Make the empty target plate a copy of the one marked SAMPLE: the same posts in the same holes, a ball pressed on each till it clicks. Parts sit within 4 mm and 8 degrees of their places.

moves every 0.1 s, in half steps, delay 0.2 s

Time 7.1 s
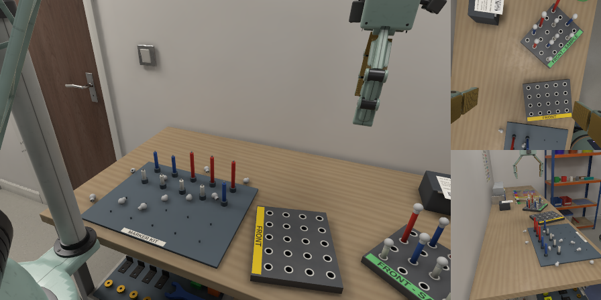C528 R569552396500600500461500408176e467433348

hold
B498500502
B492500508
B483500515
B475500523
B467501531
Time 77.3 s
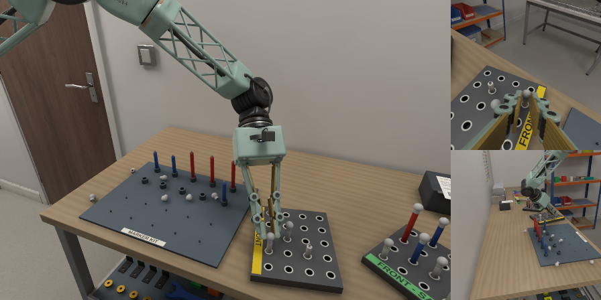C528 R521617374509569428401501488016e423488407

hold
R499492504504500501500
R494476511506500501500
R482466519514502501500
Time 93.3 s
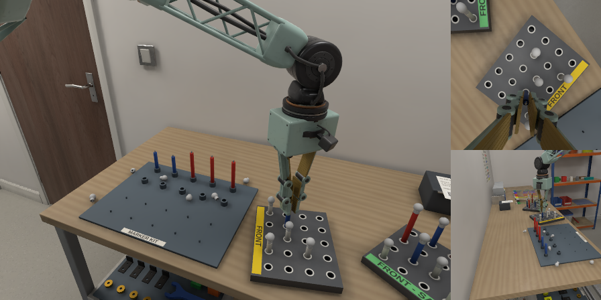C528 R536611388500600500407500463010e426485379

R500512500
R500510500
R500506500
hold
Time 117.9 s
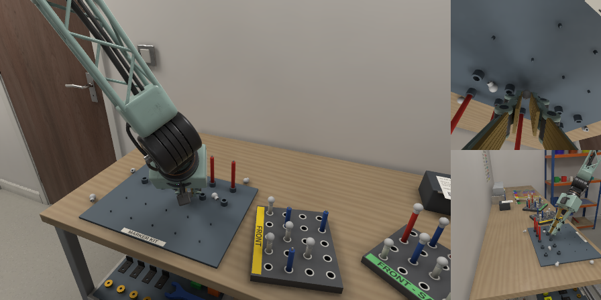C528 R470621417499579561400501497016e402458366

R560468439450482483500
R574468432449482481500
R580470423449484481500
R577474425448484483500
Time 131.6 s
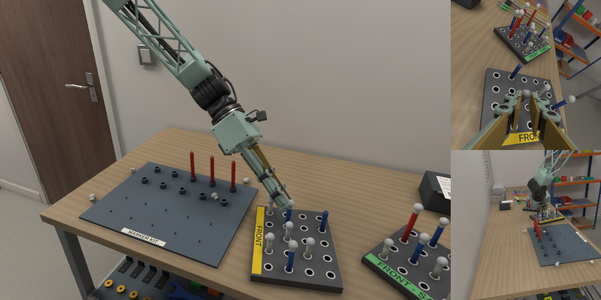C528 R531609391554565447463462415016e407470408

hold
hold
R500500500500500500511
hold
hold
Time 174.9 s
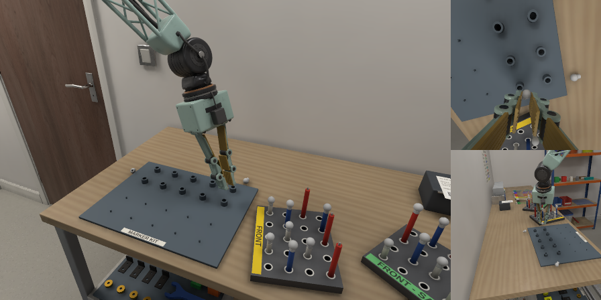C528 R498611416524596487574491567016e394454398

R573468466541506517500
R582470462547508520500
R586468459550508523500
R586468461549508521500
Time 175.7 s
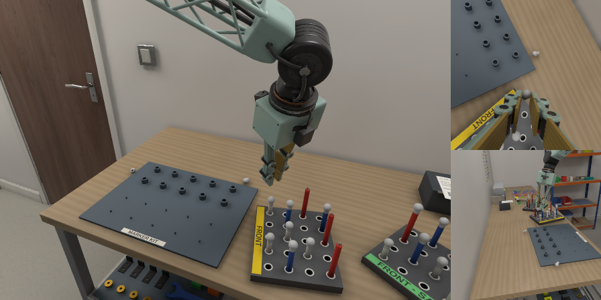C528 R531597401496591541585481550016e425484365

R554492475538506514500
R550498476534506511500
R543504479530506511500
R534512485521504507500
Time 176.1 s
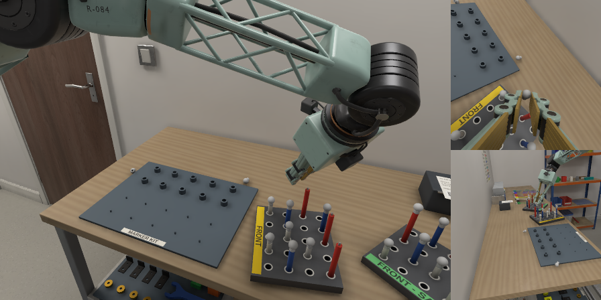C528 R543594395488578562589481541016e439508353

R525524489514502503500
R511524494
R503518497
hold
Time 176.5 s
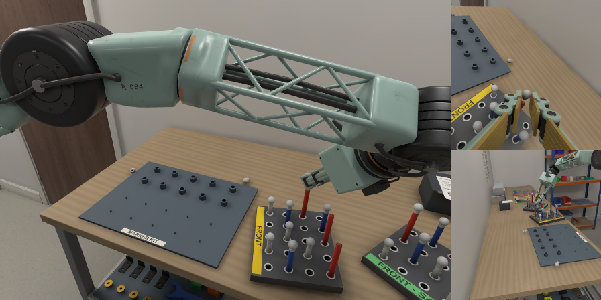C528 R550597392486570571591480537016e445525348

hold
hold
R502502502
R502506502
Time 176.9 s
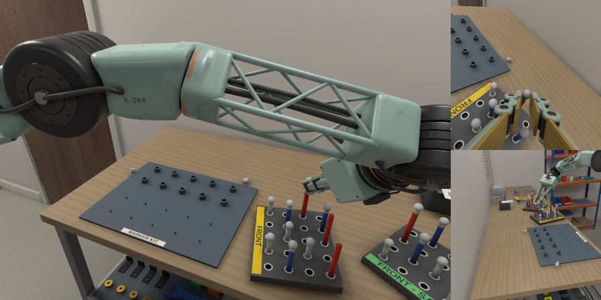C528 R550598392487568572591479536016e445524347

R500508500
R500510500
R500510500
R500510500
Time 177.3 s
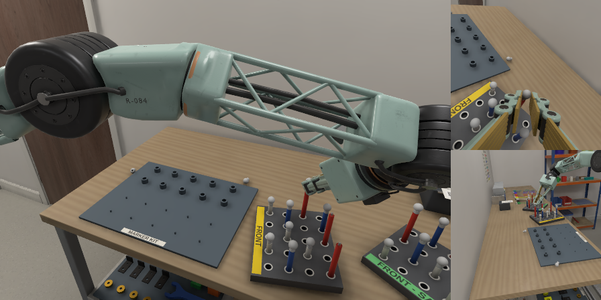C528 R550599392487569571591479537016e445525348

R500510500
R500512500
R500512500
R500512500
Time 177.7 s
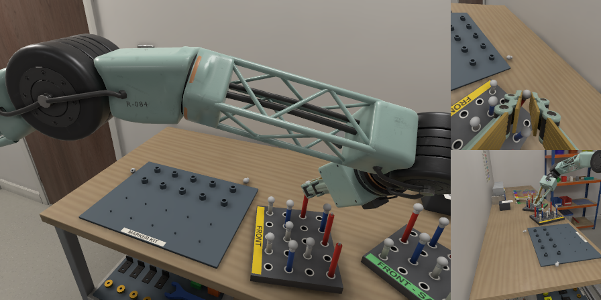C528 R550601392487568572591479537016e446526347

hold
hold
R500502500500500500500
hold
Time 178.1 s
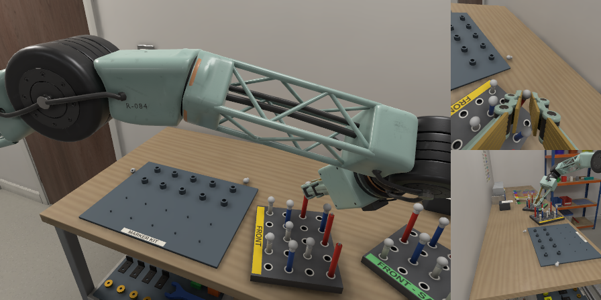C528 R550602392487568572591479536016e446526347

hold
hold
R500500500
hold
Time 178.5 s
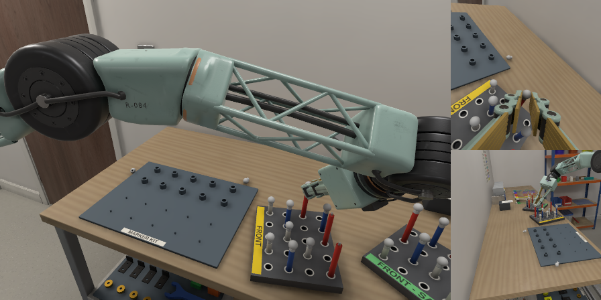C528 R550602392487568572591479536016e445525347

hold
hold
R500500500500500500511
hold
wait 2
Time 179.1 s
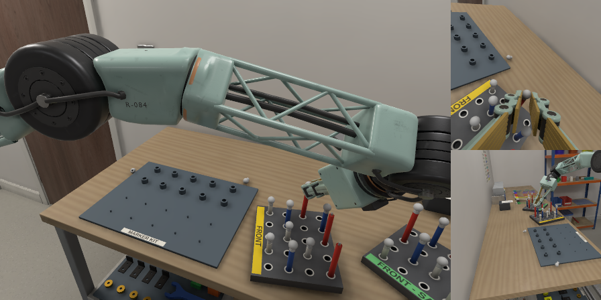C528 R550602392487568572591479536016e445525347

hold
R501486496497502503500
R500466490497506505500
R496456489499518514500
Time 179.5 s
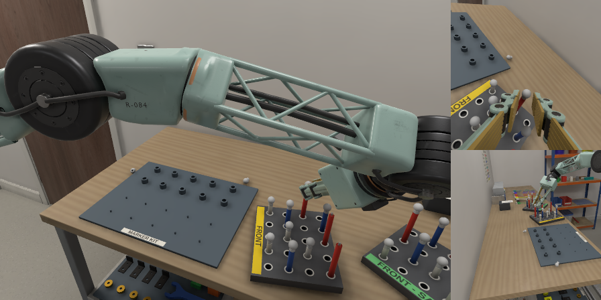C528 R550601392487568572591479536028e445525347

R490460492500532527500
R486472497499540533500
R484480501499542535500
R481488502500542537500
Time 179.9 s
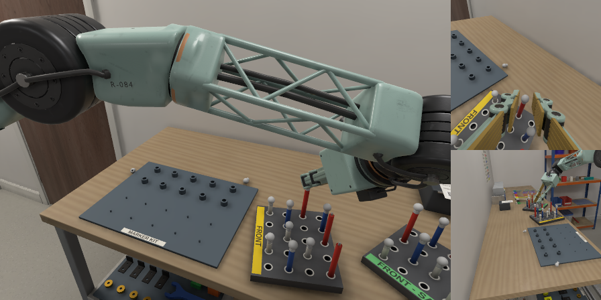C528 R549593390490567573598494519028e443519346

R481494504500542537500
R476496507500542537500
R471498510498542536500
R471504512498540536500
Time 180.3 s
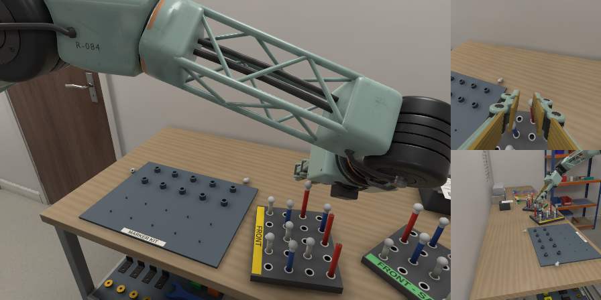C528 R544591392497564577595525483028e435502345

R468508516500540539500
R468512516500540539500
R466512517500540537500
R468512518502540537500
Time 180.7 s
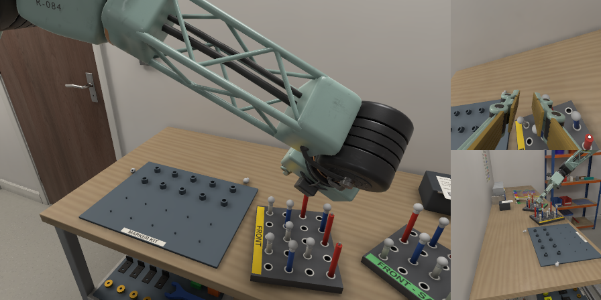C528 R538592394503563578577548458028e430493346

R470512518502538539500
R470514518502538539500
R472512518502540539500
R473514519502540539500
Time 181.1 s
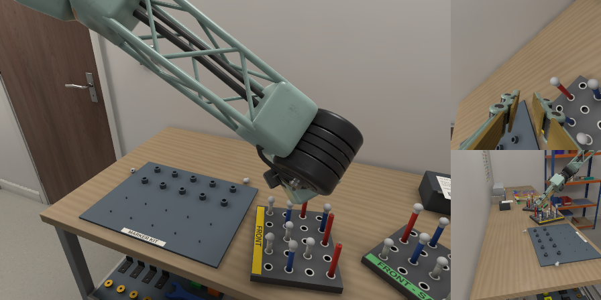C528 R530596399510562578539570439028e422482348

R475514521502538539500
R475514523504538540500
R477514524504540538500
R476514526504540538500
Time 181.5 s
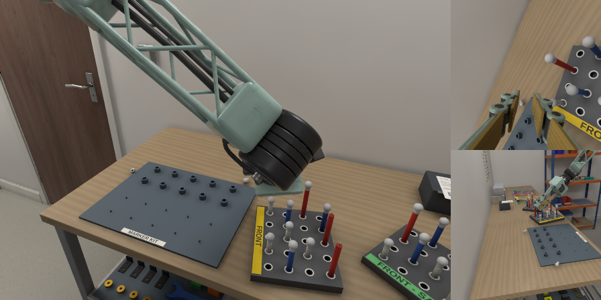C528 R525598403514563576501577436028e419476351

R478512526504540538500
R480514524504540538500
R480514526504540538500
R482514529504540538500
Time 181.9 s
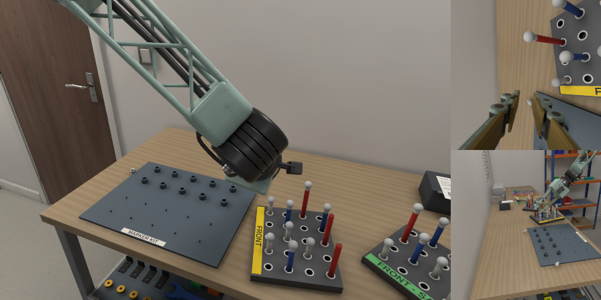C528 R520602408520564574460574446028e414471355

R484514529505540536500
R485512530505542536500
R485514532505542536500
R485516534505542536500
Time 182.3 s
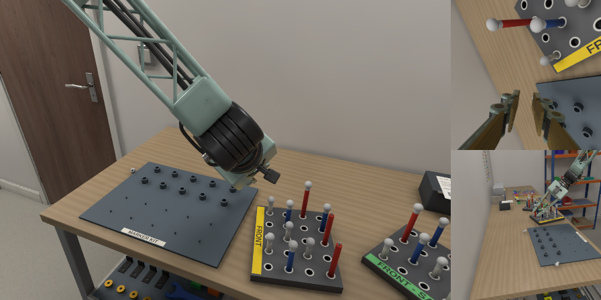C528 R516605416525568569423557472028e410466362

R486518538507542536500
R485518540507544534500
R485518540505544534500
R486518538505544534500
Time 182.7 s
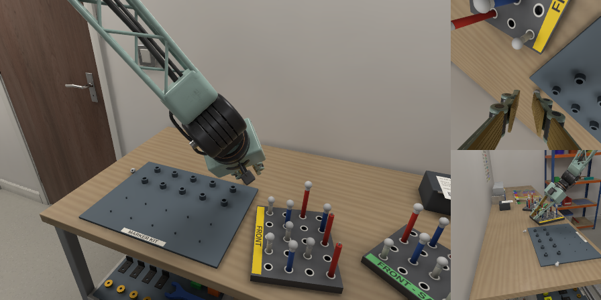C528 R513609423527571565407537499028e408464367

R490522537505544532500
R491524535504542529500
R491524535503538525500
R497528532502528519500
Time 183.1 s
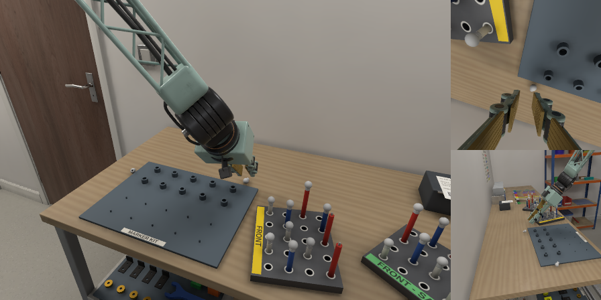C528 R510614432530576558407509537028e406462377

R500532529502514511500
R504530521499506504500
R503520513500502500500
R503508505
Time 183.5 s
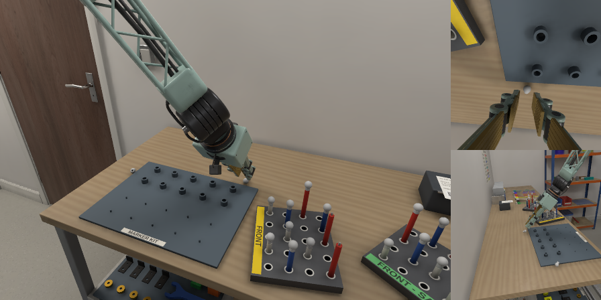C528 R510621438531578555413499550028e408465382

hold
R500500500
hold
hold
R501506504
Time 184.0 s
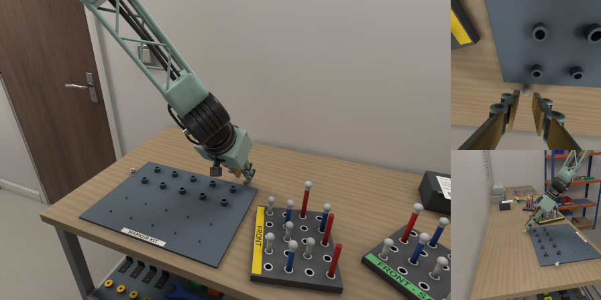C528 R510622439531578555413500550028e409465383

R504514509
R507520514
R509520514
R508516512
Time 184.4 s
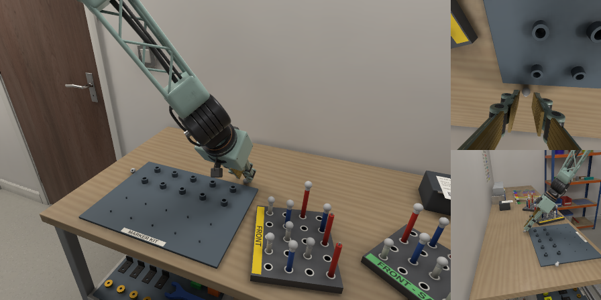C528 R511624440531578555413500550028e410466384

R506512509
R503508507
R501506504500500498472
hold
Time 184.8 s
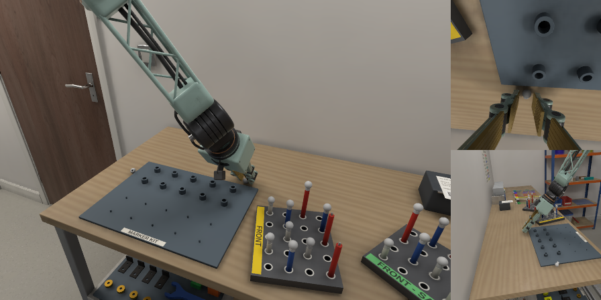C528 R513627443531578555413500550028e413470386

R500500500500500500500
hold
hold
hold
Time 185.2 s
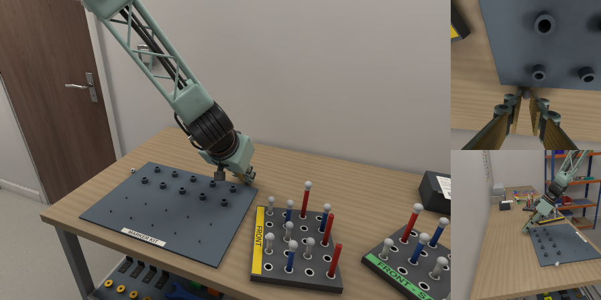C528 R513627443531578555413500550017e413470386

hold
R500486498498500500500
R501462496496498501500
R503450486491496502500
R507456475483492504500
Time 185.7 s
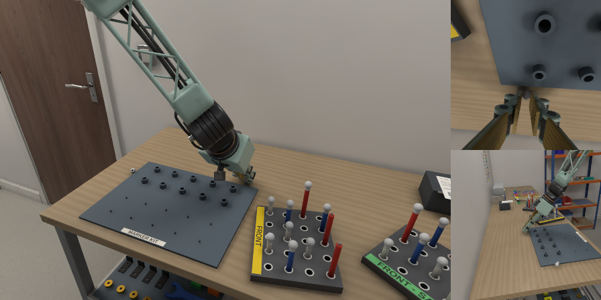C528 R513625443531578554413501549016e411468385

R509468467478490506500
R512472462474490507500
R514474454472492506500
R516474444468490505500
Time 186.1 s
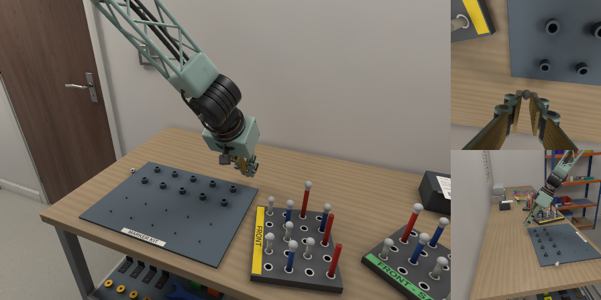C528 R514617438527584548411503545016e407464385

R520474435466488505500
R523474431462488506500
R526476428459486508500
R530474425453484508500
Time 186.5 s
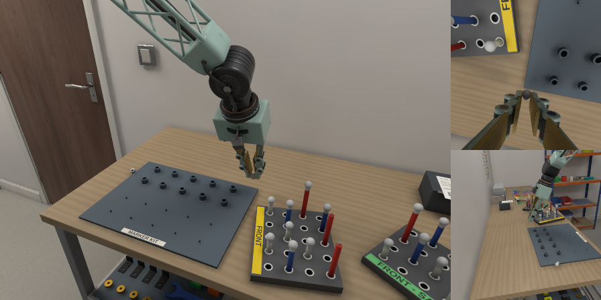C528 R517611426520593531407508536016e406463385

R538470420447484509500
R545470424443482508500
R553470425441482508500
R560470431441482508500
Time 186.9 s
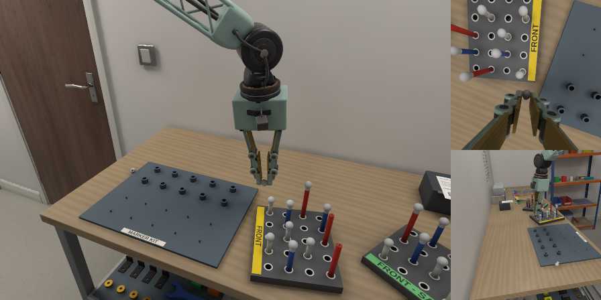C528 R525603408510599499402510518016e412470390

R565468434443482508500
R573470436443482508500
R579472437445482507500
R576484441450484504500
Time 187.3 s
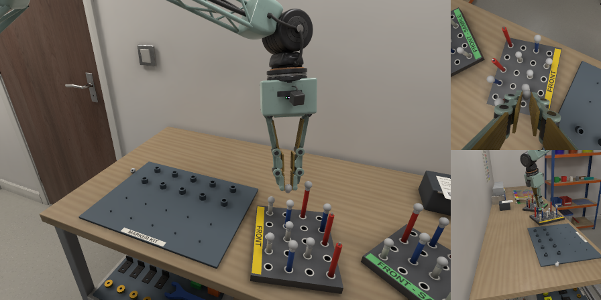C528 R536597394506595468400507503016e421482396

R564498448459486501500
R544516466471490500500
R524526483
R511524494
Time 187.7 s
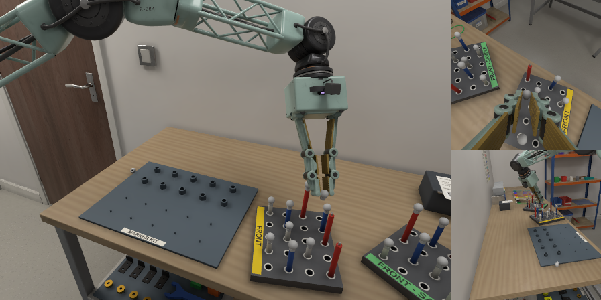C528 R553593381506580440401500489016e435508403

R504518499
hold
hold
hold
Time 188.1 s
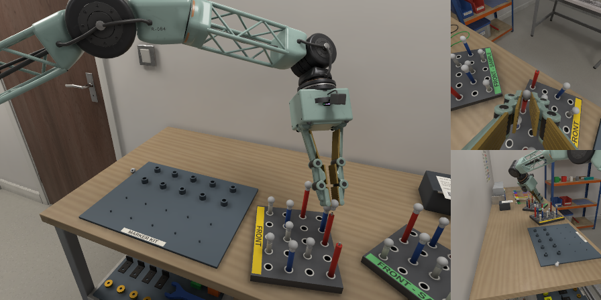C528 R555598379508577436401500488016e436510404

R500504500
R500508498
R500510498
R500510500
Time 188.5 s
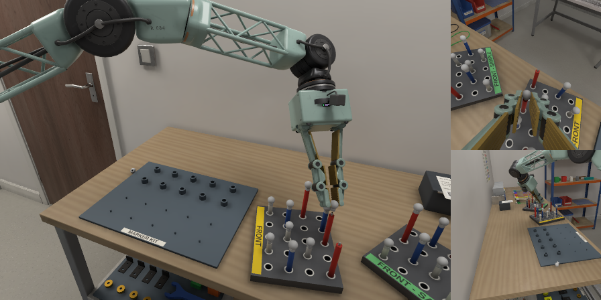C528 R555598379508577437401500488016e436510404

R500510500
R500510500
R500510500
R500510500
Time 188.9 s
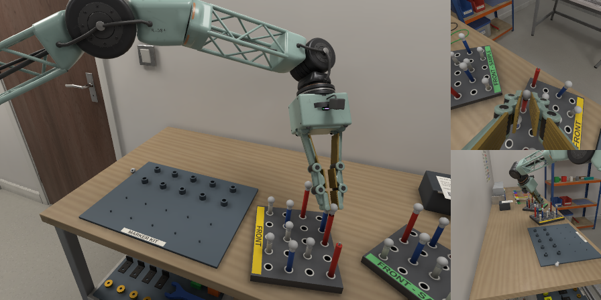C528 R555600379508577437401500488016e437511404

R500512500
R500512500
hold
hold
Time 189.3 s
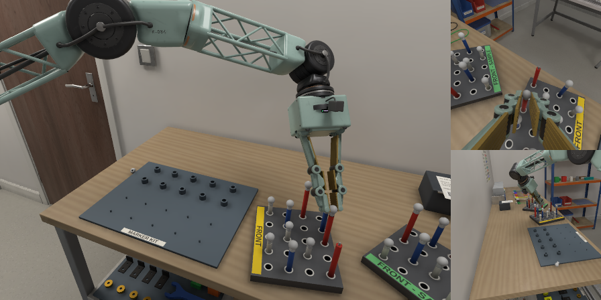C528 R555601379508577436401500488016e437511405

R500502500500500500500
hold
hold
hold
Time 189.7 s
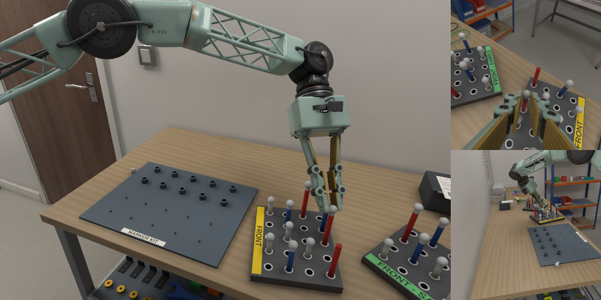C528 R555601379508576436401501488016e437511405

R500500500500500500500
hold
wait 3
R500500500500500500511
hold
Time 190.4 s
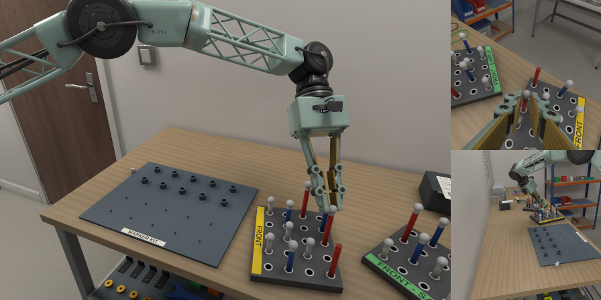C528 R555601379508576436401501488016e437511405

hold
hold
R500492502502500500505
R496478507
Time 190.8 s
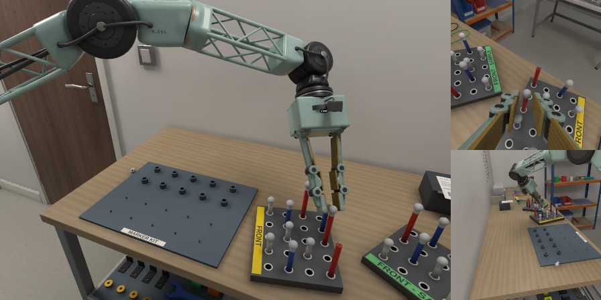C528 R555601379508576436401501488028e436511405

R482466519503498503500
R458468534507494506500
R433478545510490508500
R413492553514486511500
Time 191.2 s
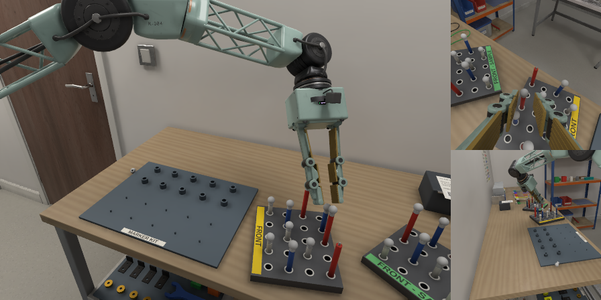C528 R551595383508578438401499485033e432503406

R400502558517482514500
R393506561519482514500
R393510561523482517500
R393516561526480520500
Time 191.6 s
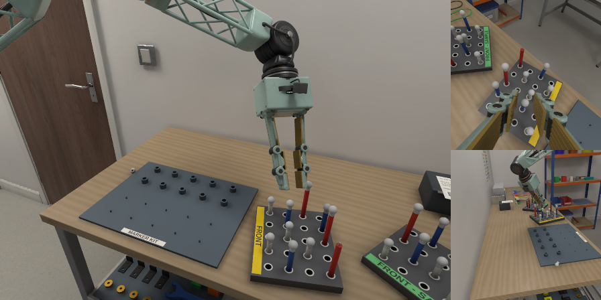C528 R530595396511584447404494471033e416480407

R391516559526478522500
R391514559528478522500
R393516561528478524500
R393516559528478524500
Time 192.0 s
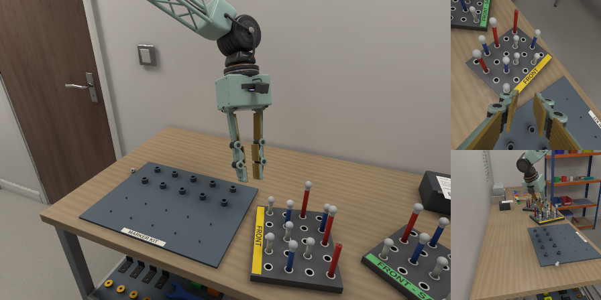C528 R506599409509592462412489453033e401463406

R393516561528478524500
R391516559528476522500
R393516561528476522500
R393516561526476524500
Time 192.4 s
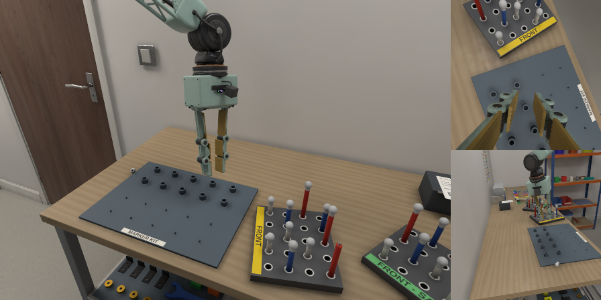C528 R482603422501598479425487435033e390453405

R393516561526476524500
R393516559526476524500
R393516559526478522500
R395516561524480521500
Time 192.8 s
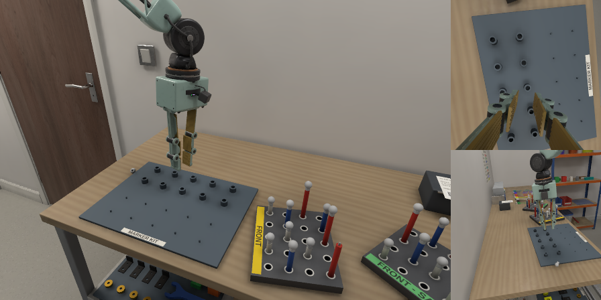C528 R458606435490599494441490420033e382447405

R393518559523480519500
R395524559521482519500
R400526554519484518500
R416530550516488514500
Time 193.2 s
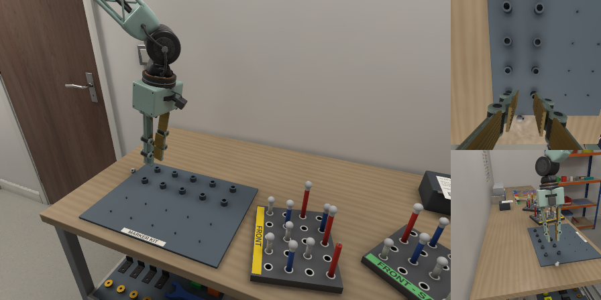C528 R434610448479598506455496411033e376444407

R437532538512492511500
R458532526
R479530514
R491520506
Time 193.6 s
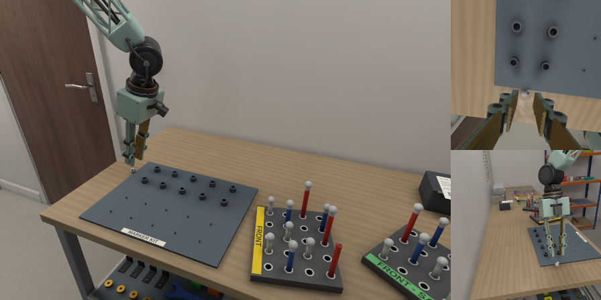C528 R419617456473596511461499408033e376445412

R498514502
R500506500
hold
hold
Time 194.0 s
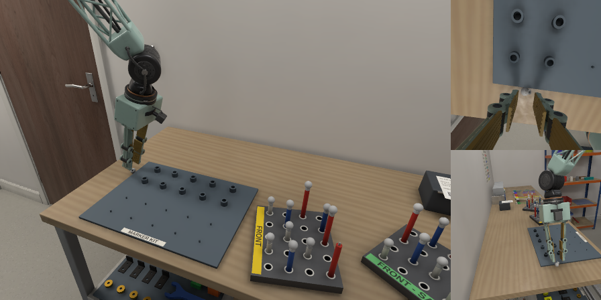C528 R418621457472595512461500408033e377447413

hold
R496510501
R493520503
R493526505
R493524505
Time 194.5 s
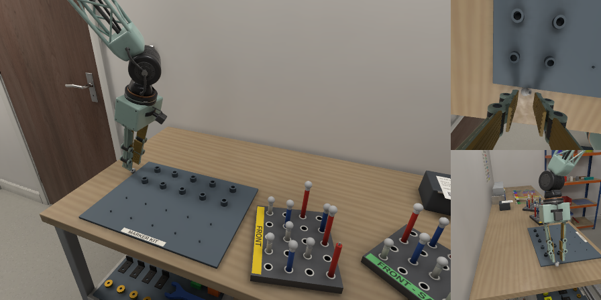C528 R417622457471595512461500408033e379448414

R493520503
R496514501
R498508502
hold
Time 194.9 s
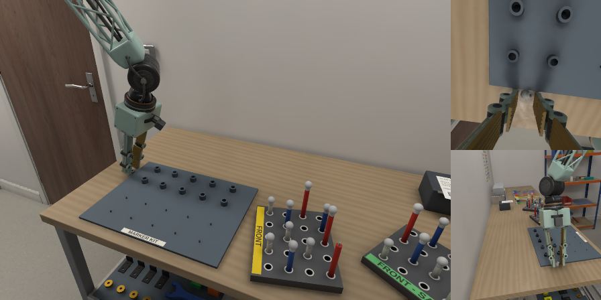C528 R416627458471595512461500408033e380450415

hold
R500500500500500500467
hold
hold
hold
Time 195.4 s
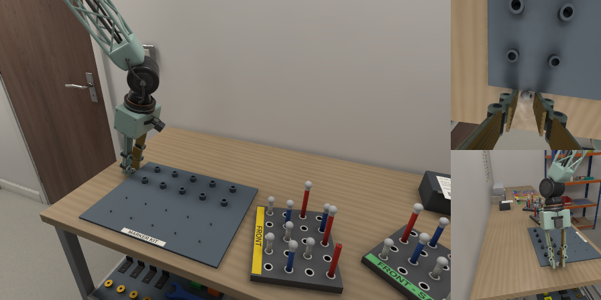C528 R416628458471595512461500408033e381450416

hold
hold
R498498498
R498486498
